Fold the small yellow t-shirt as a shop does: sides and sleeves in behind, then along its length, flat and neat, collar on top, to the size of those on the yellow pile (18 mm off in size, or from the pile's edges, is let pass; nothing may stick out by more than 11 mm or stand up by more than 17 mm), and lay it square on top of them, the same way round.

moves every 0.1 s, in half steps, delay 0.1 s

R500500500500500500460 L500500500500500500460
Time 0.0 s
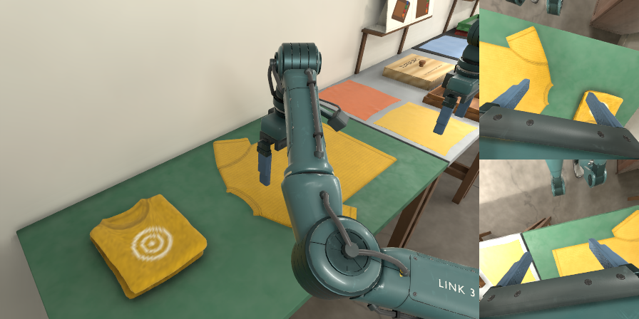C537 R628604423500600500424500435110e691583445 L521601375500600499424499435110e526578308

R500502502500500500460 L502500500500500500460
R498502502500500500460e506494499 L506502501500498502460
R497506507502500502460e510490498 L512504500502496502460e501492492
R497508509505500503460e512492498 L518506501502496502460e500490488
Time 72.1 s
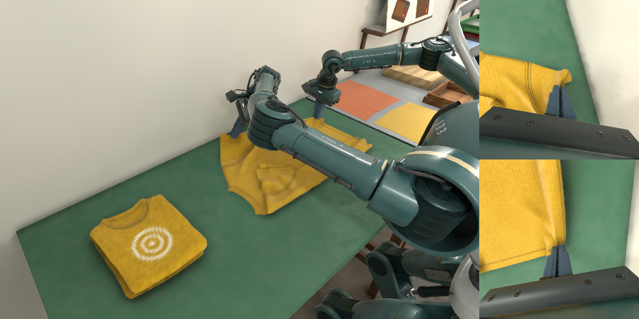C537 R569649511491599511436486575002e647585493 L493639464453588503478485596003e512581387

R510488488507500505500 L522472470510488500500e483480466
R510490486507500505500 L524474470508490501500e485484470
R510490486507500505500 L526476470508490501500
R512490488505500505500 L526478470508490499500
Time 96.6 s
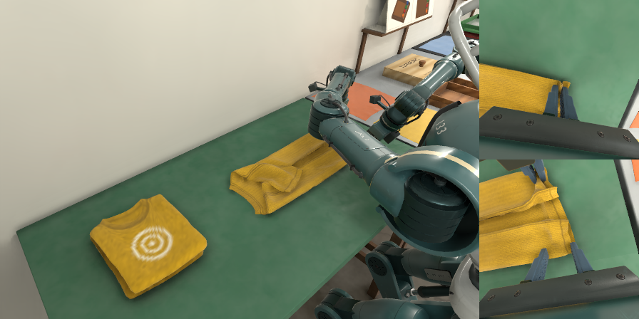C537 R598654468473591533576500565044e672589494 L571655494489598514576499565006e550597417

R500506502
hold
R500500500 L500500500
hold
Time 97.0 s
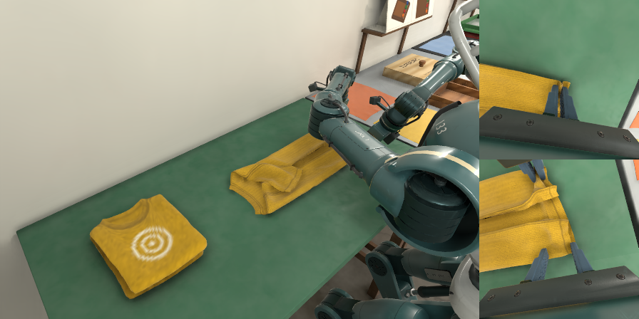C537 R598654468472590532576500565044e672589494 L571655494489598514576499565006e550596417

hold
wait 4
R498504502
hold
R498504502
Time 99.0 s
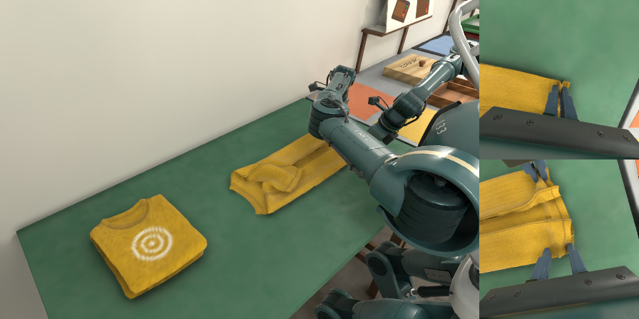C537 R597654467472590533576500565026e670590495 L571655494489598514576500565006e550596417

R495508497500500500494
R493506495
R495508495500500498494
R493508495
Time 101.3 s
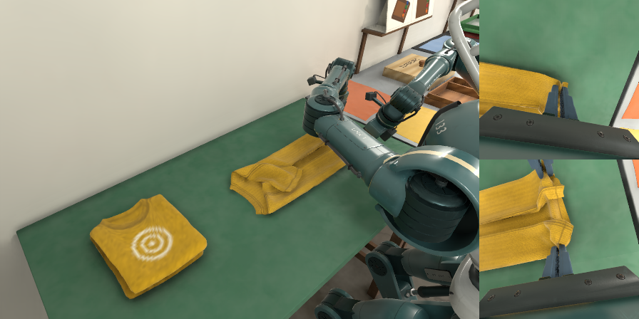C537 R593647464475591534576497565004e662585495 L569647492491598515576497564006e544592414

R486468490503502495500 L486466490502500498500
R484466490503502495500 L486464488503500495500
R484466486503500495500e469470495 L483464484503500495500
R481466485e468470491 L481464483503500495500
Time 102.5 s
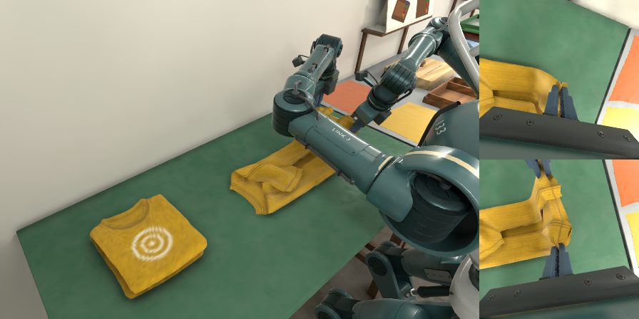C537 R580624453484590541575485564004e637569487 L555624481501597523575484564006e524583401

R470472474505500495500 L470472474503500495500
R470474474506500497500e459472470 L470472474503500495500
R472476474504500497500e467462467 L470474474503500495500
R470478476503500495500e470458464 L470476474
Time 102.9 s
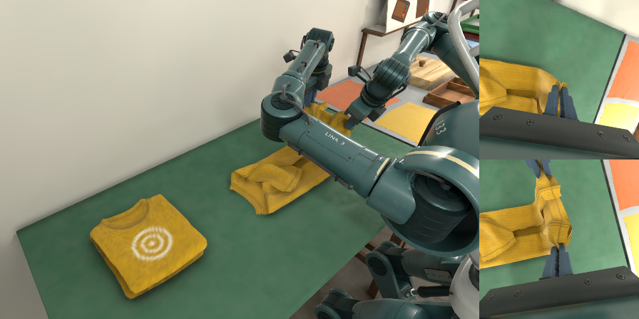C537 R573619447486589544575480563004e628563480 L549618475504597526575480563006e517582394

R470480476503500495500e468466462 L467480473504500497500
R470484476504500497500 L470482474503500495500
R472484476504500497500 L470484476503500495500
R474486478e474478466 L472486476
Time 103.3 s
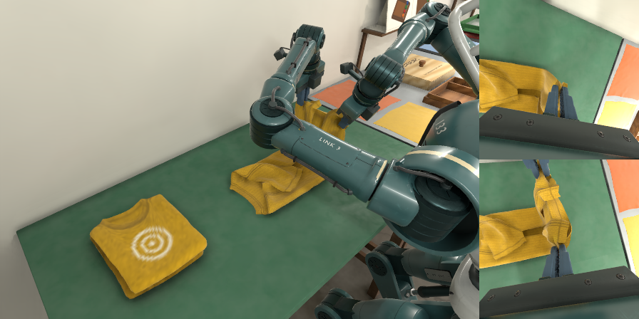C537 R568615443488588546574477563004e621558473 L543614470506596528574477563006e512582387

R475488480502500498500e480470463 L474488478502500498500
R477490479502500498500e480476465 L477488479504500497500
R477492481502500498500 L477492481
R481494485502500498500 L479494485502502498500
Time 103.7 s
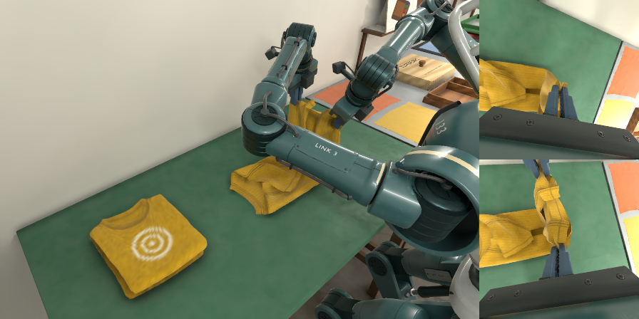C537 R562613438490588547574475562004e617553466 L537612466507595530574474563006e508582381

R484496486502498498500 L484496486
R486496488 L488496488502500498500
R489498492502500500500 L489496492
R493498495 L493498495
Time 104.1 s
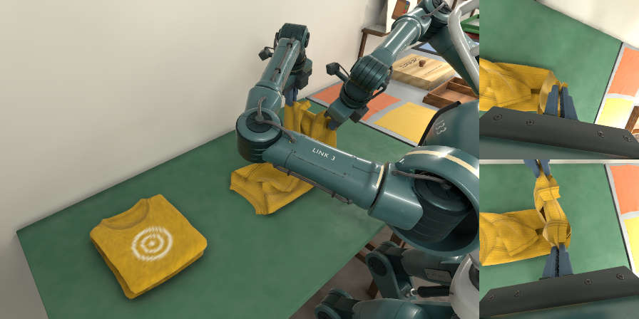C537 R559612435491588548573473563004e614553463 L534611463509595531574473562006e506583378

R497500496 L495500497
hold
hold
hold
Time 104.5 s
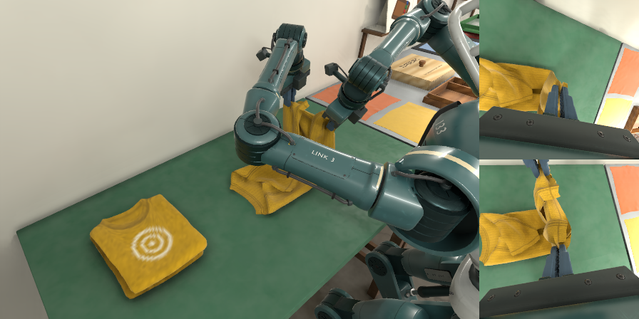C537 R558612435491587548573473562004e614553462 L533611462509595531574473562006e506583378

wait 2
R500500502
L502500502 B500501500
R503500504 L505500503 B500502500
R507500505 L505500505 B500504500
R509500507 L507500507 B500505500
R509500507 L509500507 B500506500
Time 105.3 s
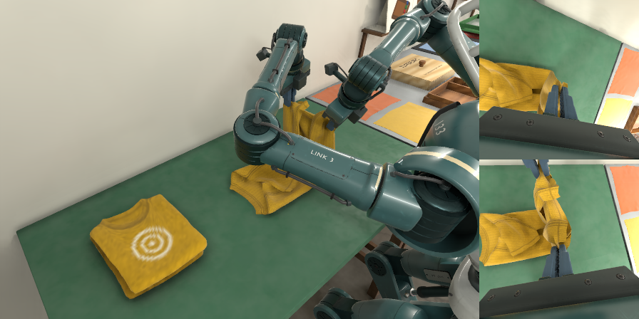C537 R558612435491587548573473562004e614553462 L533611462509595531574473562006e506583378

R509500509 L511500508 B500507500
R512500510 L512500510 B500508500
R512500510500500498500 L512500512 B500509500
R514500512 L514498512 B500509500
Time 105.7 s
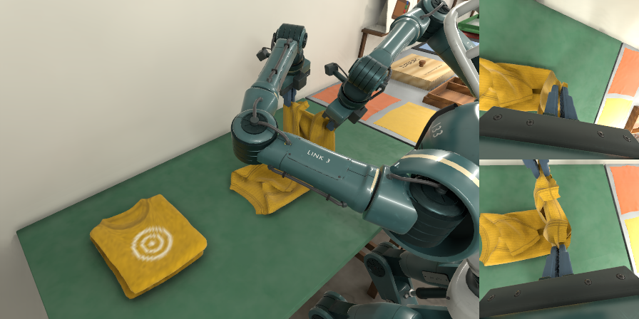C537 R558612435491587548573473562004e613553462 L533611462509595531574473562006e504582378

R516500514 L516498514 B500510500
R519500515 L519500515e510490515 B500511500
R519500515 L519500515 B500513500
R519500517 L519500515 B500513500
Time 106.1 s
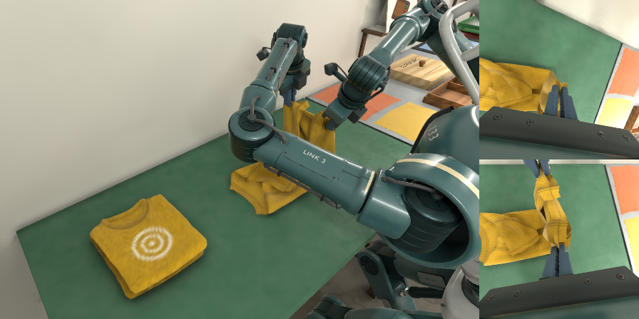C537 R558612435492587548573473563004e613553462 L533611462509595531574473562006e503581378

R521500519 L521500517 B500514500
R523500519 L523500519 B500514500
R523498519 L523500519 B500515500
R523498519 L523500521 B500516500
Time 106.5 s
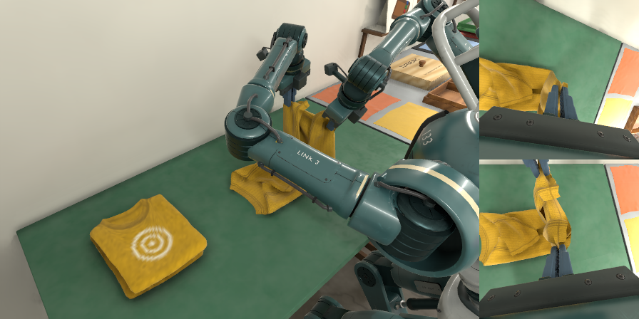C537 R558612435492587548573473562004e614553462 L533611462509595531574473562006e501581379

R523500521 L523500521 B500516500
R524500523 L525500520 B500517500
R526500522 L526500522 B500517500
R526500522 L526500522 B500517500
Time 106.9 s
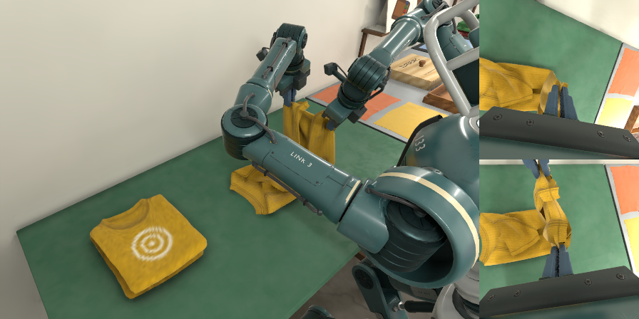C537 R558612435492587548573473562004e614553462 L533611462509595531574473562006e500580379

R525500520 L526500522502500498500 B500517500
R528500522 L528500524 B500518500
R526500522 L526500522 B500518500
R526500522 L526500522 B500517500
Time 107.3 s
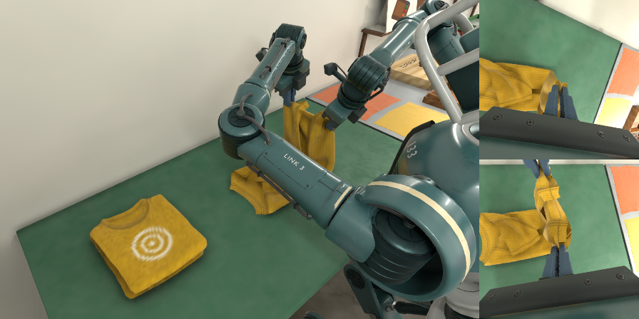C537 R558612435492587548573473562004e615554460 L533611462510594531573472562006e499580379

R528500522 L528500522 B500517500
R528500522 L528500522 B500517500
R526500522 L525498520e525490520 B500517500
R523500521 L523500521500500500500e525490518 B500517500
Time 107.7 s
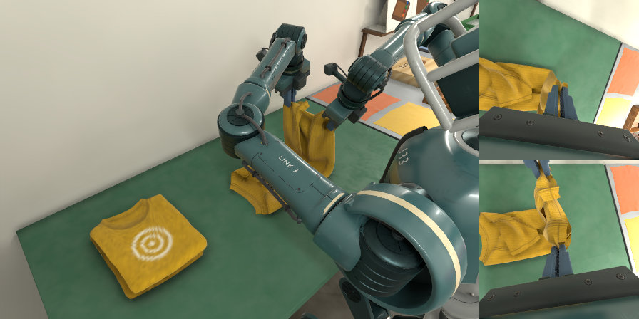C537 R558612435492587548573473562004e617555459 L533611462510595531573472562006e499579379

R523500521 L525500520 B500517500
R523500521 L523500521 B500516500
R523500519 L523498521 B500515500
R523500519 L523500519 B500514500
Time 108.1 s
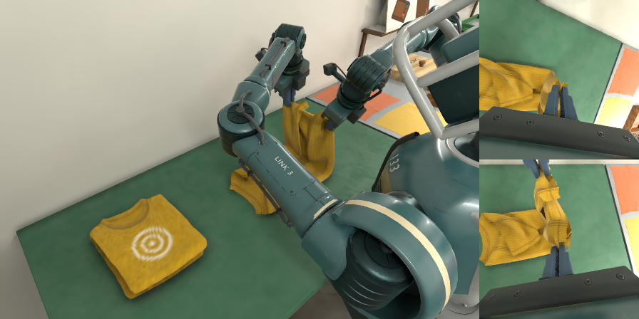C537 R558612434492587548573473562004e619557457 L533610462510595531573472562006e499578378

R521498519 L521500517 B500514500
R521500517 L519500517 B500514500
R519500515 L519500517 B500513499
R517500516 L519500515 B500512499
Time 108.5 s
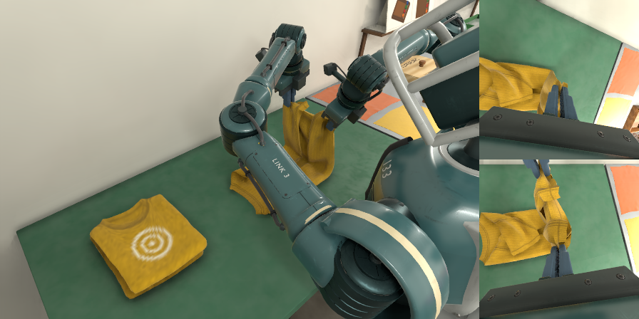C537 R558612434492587548573473562004e621559454 L533611462510595531573472562006e500578377

R517500516 L518500513 B500511500
R516500512 L516500514 B500510501
R514500510 L512500512 B500509500
R512500510 L512500510 B500508500
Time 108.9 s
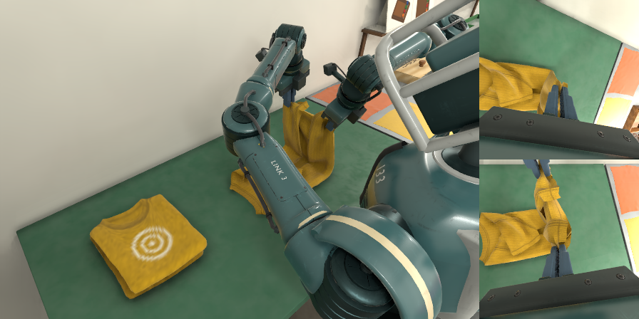C537 R558612434492587548573473562004e623560452 L533611462510595531573472562006e501578377

R512500510e520500499 L511500508 B500507500
R509500507 L509500509 B500506500
R507498505 L507500507 B500505500
R505500505 L505500505 B500504500
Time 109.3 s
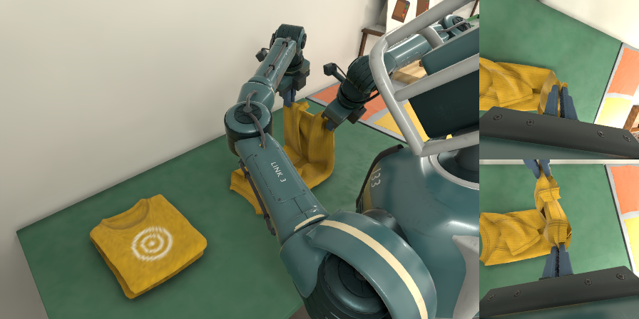C537 R558612434492587548573473562004e624561450 L533611462510595531573472562006e502577376

R505500503 L505500503 B500503500
R502500502
hold
R500500502
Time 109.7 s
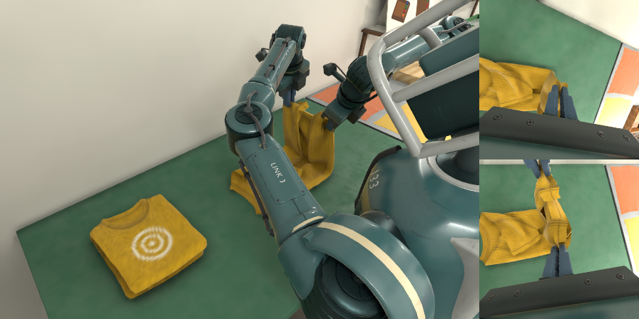C537 R558612434492587548573473562004e624561450 L533611462510594531573472562006e503577376

hold
hold
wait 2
R498500498 L498500498
R495500495 L495502495
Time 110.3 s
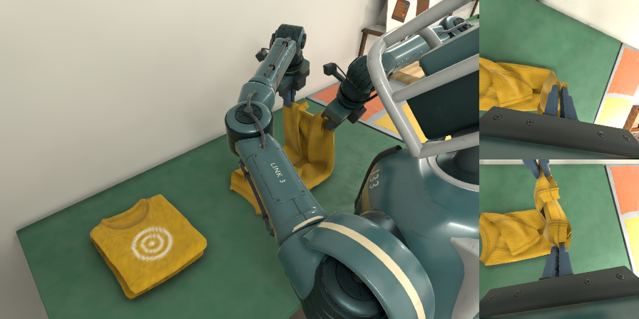C537 R558612434492587548573473562004e624561450 L533611462509594531573472562006e502577376

R493502491502500498500 L491502493502500498500
R490502489 L489502492
R488504488502500498500 L486502488502500498500
R488504486502500498500 L486504486502500498500
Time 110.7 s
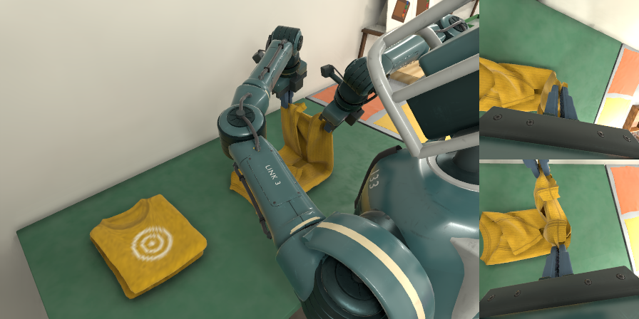C537 R556612432493587549573471562004e620560450 L531611460510594532573471562006e498578374

R485506482501500496500 L483506484501500496500
R483506480503500495500 L481506485501502496500
R481508481503500495500 L479508483503502495500
R481510479503500495500 L477510481503500495500
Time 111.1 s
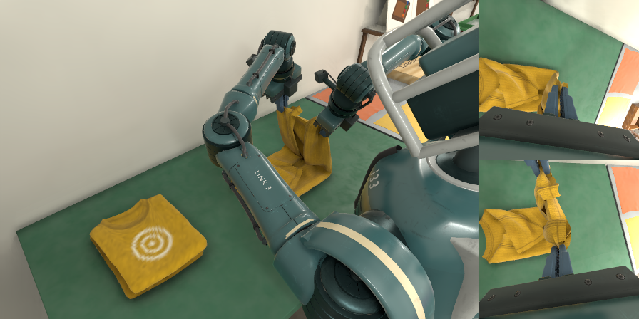C537 R552613428496586551572468561004e611558448 L527613456513593534573468561006e491581371

R480512477503500495500 L475512480503500495500
R478514475503502495500e452478479 L474514478503500495500
R478516475503502495500e455468471 L474516478503500495500
R478516473503500495500e453476473 L472516478503500493500
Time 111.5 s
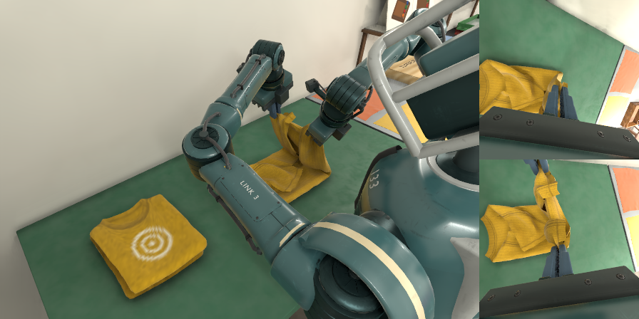C537 R548616423499585553571464560004e601554444 L521616452516592536571464560006e482585366

R478518473503500495500e448490478 L472520478503500493500
R478522475503500493500 L472522478503502493500
R478524475503500493500 L475524480505502495500
R478524475503500493500 L475524480505500495500
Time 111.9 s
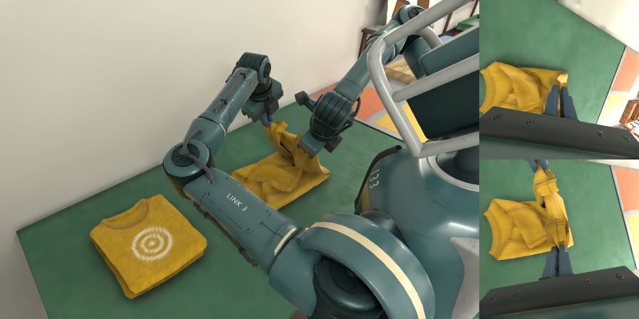C537 R542622417503583555570459559004e590553440 L515621446521590539570458558006e475590359

R476524477503500493500 L475526480503500493500
R477528481503500493500 L475528480503500493500e470520466
R477530481505500495500 L477530481505500493500
R479528481505500495500 L477530481505500495500
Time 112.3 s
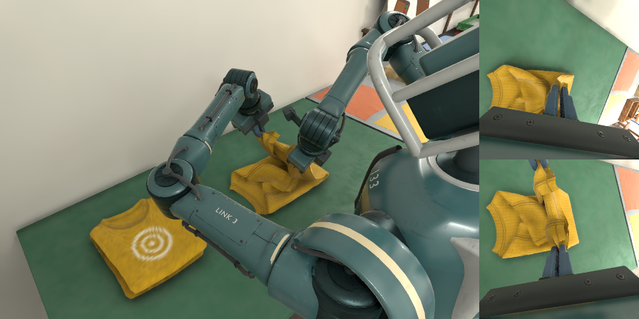C537 R538627413507582557568454557004e579555435 L511626443525588541568454557006e469595352

R481530483503500493500 L479530483503502493500
R481530485503502493500 L481530485503502493500
R484530486503502495500 L482532487503500495500
R486530486503500495500 L482532489505500495500
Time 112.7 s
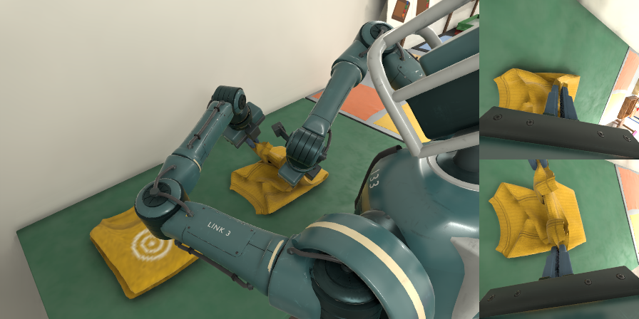C537 R534633410511580560566450555004e570559431 L506633439529586543566450555006e465601346

R488530488503500495500 L486530488505500495500
R488530490503500495500 L488530490503500495500
R489528492503500495500 L489528492503500495500
R491528491503500495500 L489528494503500495500
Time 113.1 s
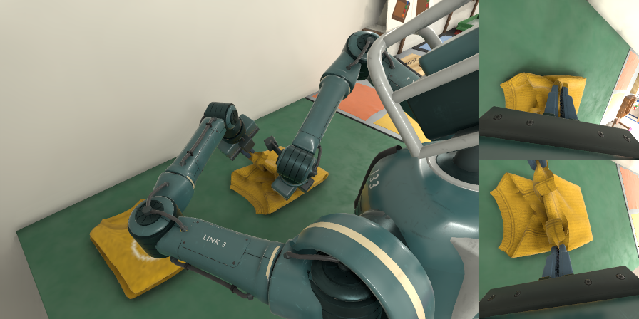C537 R531639408514578561565446554004e564564427 L504639437532583546564446554006e463606342

R493526493503500495500 L491528493503500495500
R495522495501500496500 L493524495
R495520497501500496500 L495522495502500498500
R497520496 L495518497502500498500
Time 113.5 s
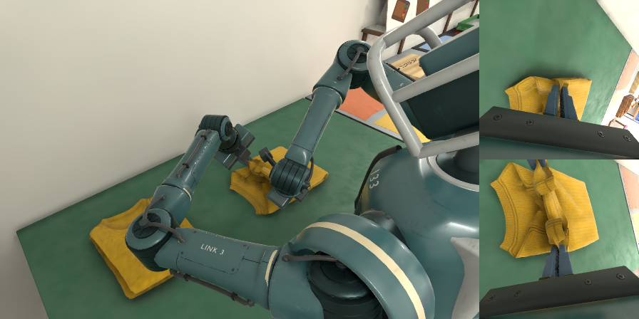C537 R530644406516576563563443553004e560567424 L502644436534582547563443553006e462610339

R497518496502500498500 L496518499502500498500
R498512498 L498514498502500498500
R498510498502500498500 L498510498502500498500
L498506500
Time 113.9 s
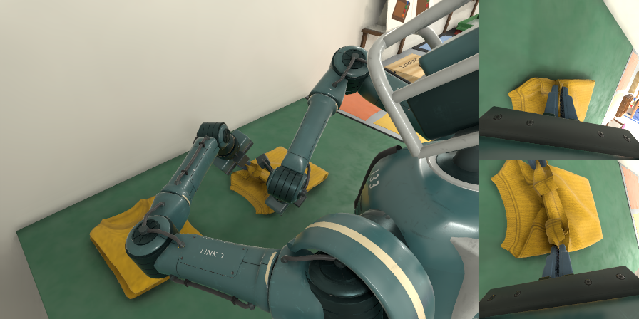C537 R529648406517575564562441552004e558569423 L502648435535580548562442552006e462612337

R500504498 L500504500
R500502500 L500502500
hold
hold
hold
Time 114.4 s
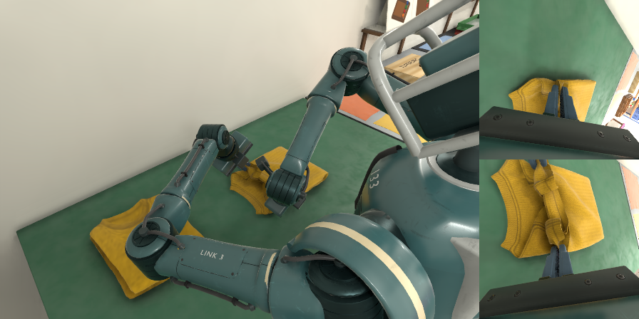C537 R529648406517575564562441552004e558570423 L502648435535580548562442552006e462612337

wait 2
R498500498
R495500497 L498500498
R493500497 L495502497
R490500498 L495502495
R489500496 L495502495
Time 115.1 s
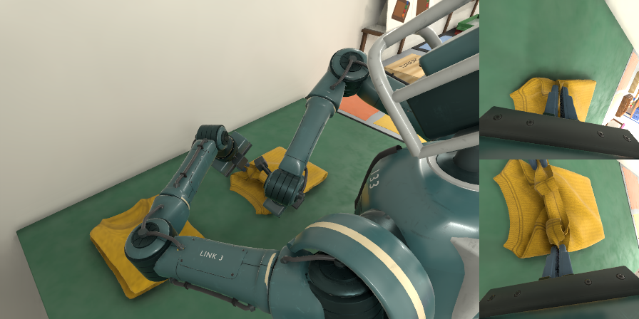C537 R527648405517575564562441552004e557570422 L501648435535580548562442552006e462612336

R487502494 L495500495
R487502494 L495500495
R487500496 L493502495
R489500496 L493502495502500498500
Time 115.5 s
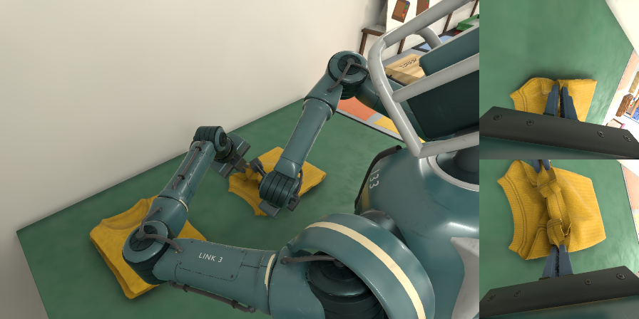C537 R525648404518575564562441552004e556571420 L500649433535580548562442552006e461612335

R489500496 L495502495
R491500497
R494500499500502500500 L498500498
R496500499 L498500498
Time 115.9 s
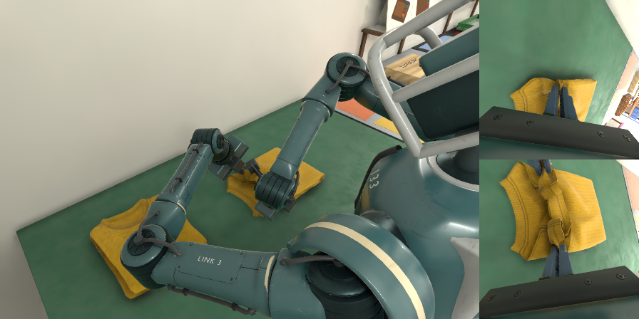C537 R523648404518575564562441552004e555571419 L499649433536580549562441552006e461613334

hold
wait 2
R500498502 L502498500
R502496502 L502494502e499490504
R502490502 L503490504498502502500
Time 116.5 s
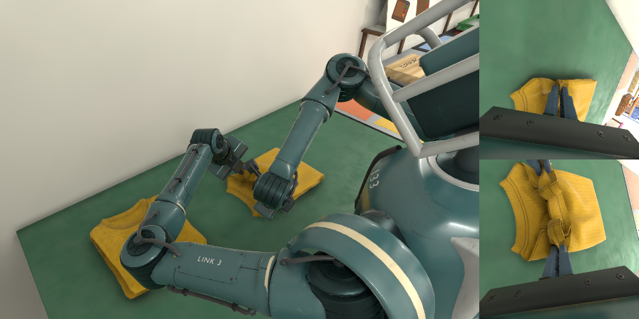C537 R523648404518575563562441552004e555571419 L499648433536580549561441552006e461612334

R505484503 L505486503
R507480505500500502500 L507480505
R509476507498500502500 L507474507500500502500
R509472507 L509468507498500502500
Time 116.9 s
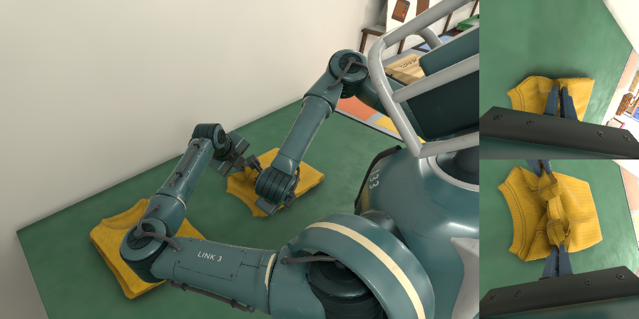C537 R524645404517575563563442552004e557568421 L500645434535581548563442552006e461609336

R510468511498500500500 L511466508496500503500
R512464510498498502500 L514462510496500503500
R516460512e530454508 L516460512496500503500
R518458513498500502500e535444501 L518458513499500504500
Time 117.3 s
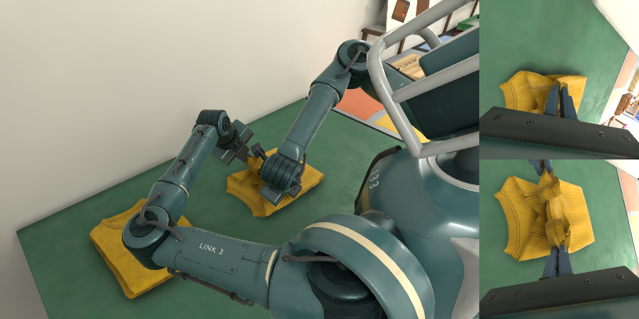C537 R526637406515577562563444554004e562562424 L502637435533582546564444553006e462605340

R519456515497502505500e540450508 L519456515497500505500
R521456519495502505500 L521456517495500505500
R523456521495500505500 L523454521495500505500
R525456520495500505500 L526456522495500507500
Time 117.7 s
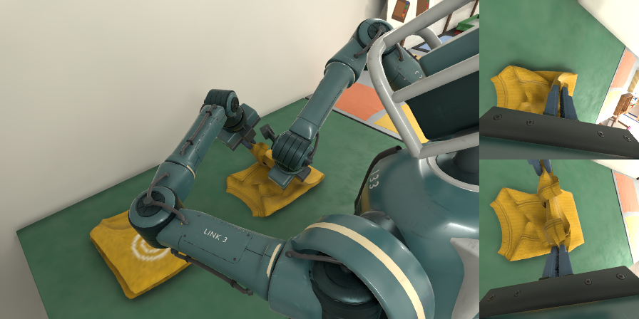C537 R531628410513579560565448555004e572553427 L507628439531585543566448555006e465598348

R527458520495500505500 L528458522495500507500
R528458522495500505500 L530460522497500507500
R528460524495500507500 L530460522497500507500
R526464524497500507500 L528464524495500507500
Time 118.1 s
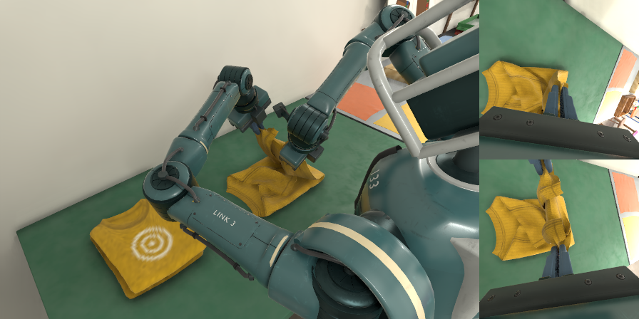C537 R537619414509582557567453557004e584549433 L512619444526588540568453557006e471591356

R526468522497500505500 L526468522495500505500
R523470521495502505500 L523472521495500505500e533466529
R523474519495502505500 L523472519497500505500
R521478517497500505500 L523478517497500505500
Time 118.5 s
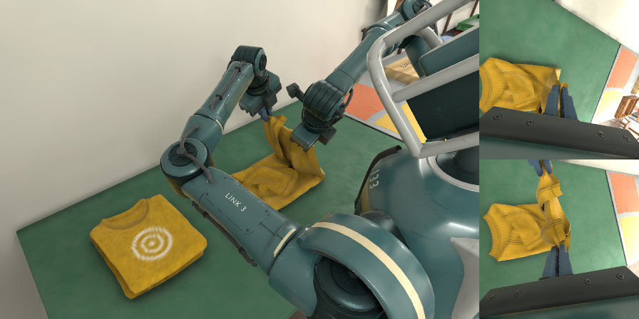C537 R542612419506584554570458558004e595547438 L518612448523590537570459558006e479584362

R519480515496500503500 L519482515497500505500
R514484512496500503500 L514484512
R512488510498500502500 L512488510498500502500
R507492507 L507492507498500502500
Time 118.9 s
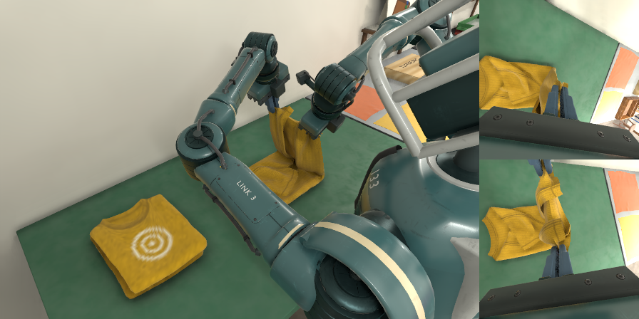C537 R546608422503586551570461560004e602547440 L521609451520591535571462559006e484581366

R505494505500500502500 L505494503
hold
hold
hold
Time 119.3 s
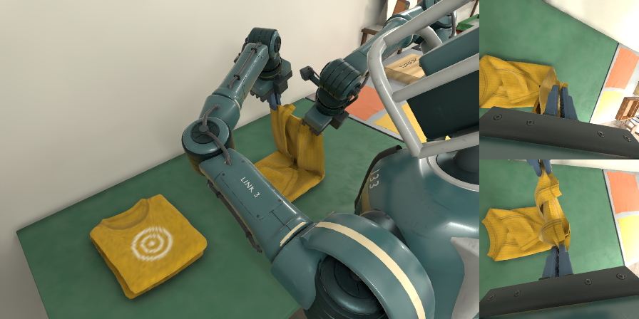C537 R547607423502586552571462560004e603547440 L522607452519592535571463559006e485580367

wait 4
R498500498
L498498498
R495496497 L495496497
R493494493500500498500 L493496495
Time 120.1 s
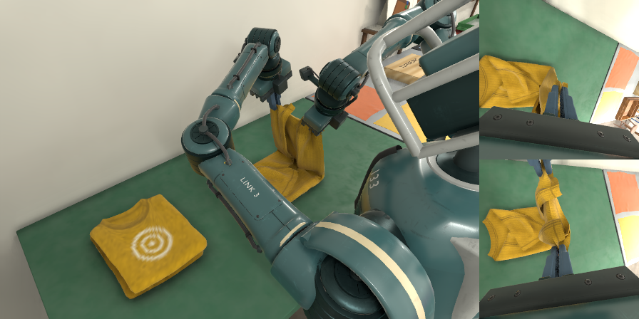C537 R546607423502586552571462560004e602547440 L522607452519592535571463559006e484580367

R489494492 L491494493502500498500
R486494490502500498500 L486494490
R484494488 L484494488502500498500
R484494486502500498500 L486494486502500498500
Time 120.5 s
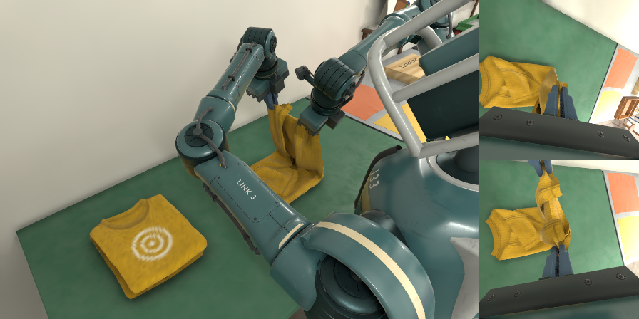C537 R543606420504585552570461559004e598546438 L519606450521591536571461559006e482580364

R481496485502500498500e476486477 L484496486502500498500
R479500483502500498500e475480471 L479500485502500498500
R479506483502500498500e473478468 L477506483501500496500
R477512483502500498500e469486472 L477512481503500495500
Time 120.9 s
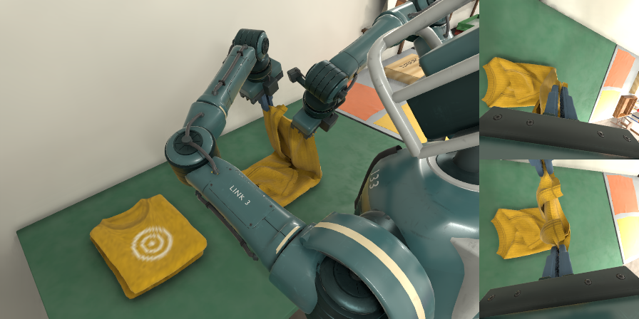C537 R539606416506584554569458559004e593542433 L515606446523590537569458559006e477582361

R477518481504500497500 L477518481
R477524479503500495500 L477522479502500498500
R477528479 L477528479501500496500
R477532479502500498500 L475532480503500495500
